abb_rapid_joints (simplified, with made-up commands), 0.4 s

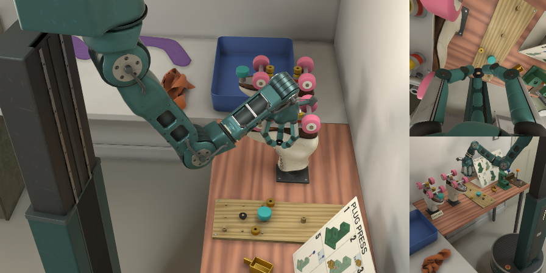R joints -37 21 99 31 -94 136, 400 309 252, 0 0 -100, 1 -100 0, 17, tips 0 -17 152, 16 9 152, -14 8 152. Torso joints 830. Base. Camera 466 -884 1261, -18 75 -64, 98 22 -2
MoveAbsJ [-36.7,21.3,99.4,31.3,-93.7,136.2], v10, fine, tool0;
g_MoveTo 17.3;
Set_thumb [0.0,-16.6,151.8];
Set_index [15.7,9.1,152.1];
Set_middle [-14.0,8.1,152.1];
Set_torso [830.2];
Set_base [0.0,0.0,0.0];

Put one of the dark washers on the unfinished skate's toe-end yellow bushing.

MoveAbsJ [-44.6,34.1,89.2,30.1,-95.0,139.3], v300, fine, tool0;
g_MoveTo 2.7;
Set_thumb [0.0,-8.2,148.0];
Set_index [4.9,3.2,146.5];
Set_middle [-3.1,1.7,146.5];
